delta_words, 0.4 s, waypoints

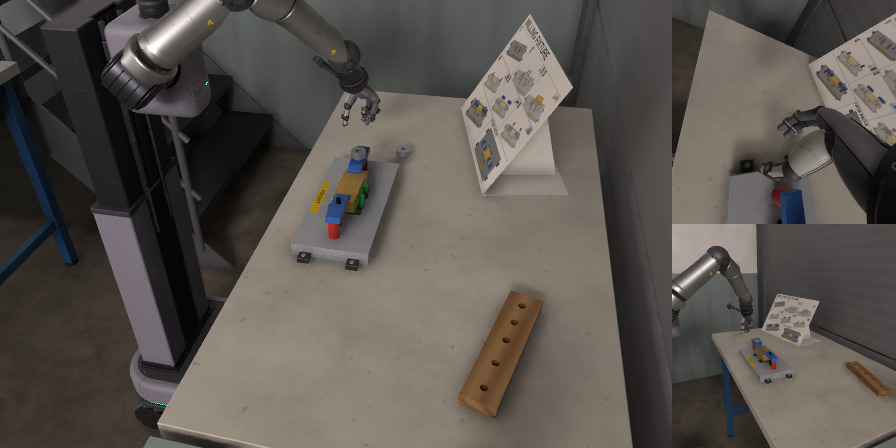R 21 707 1320, -27 96 2, 80 22 56, 47, tips 12 9 104, 20 69 105, 5 69 105, -8 34 55. Base. Camera 1700, -2 61 79, 100 4 0

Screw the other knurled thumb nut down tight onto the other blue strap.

R right 115 down 30 away 20 tipnear 4 cw 19 tipright 15 open 1t500499500i501500500m499500500r500500500 B500500500
